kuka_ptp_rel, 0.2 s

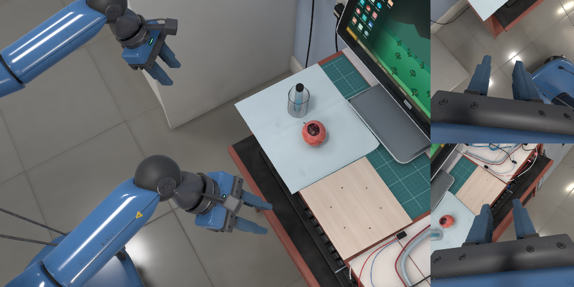R joints -15 -1 101 -36 -70 -116, 550 -215 247, 59 -41 -69, -66 -74 -13, 34. L joints 4 8 91 16 -83 128, 552 184 207, 29 -26 -92, -74 -67 -5, 36. Torso joints 845. Camera 397 -495 1188, 15 43 -89, 88 -47 -8

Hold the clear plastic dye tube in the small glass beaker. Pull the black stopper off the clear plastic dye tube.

R: PTP_REL {A1 -1.80, A2 -1.01, A3 -3.44, A4 -6.90, A5 8.93, A6 3.46}
L: PTP_REL {A1 0.62, A2 -0.37, A3 -1.42, A4 2.91, A5 4.19, A6 -1.14}
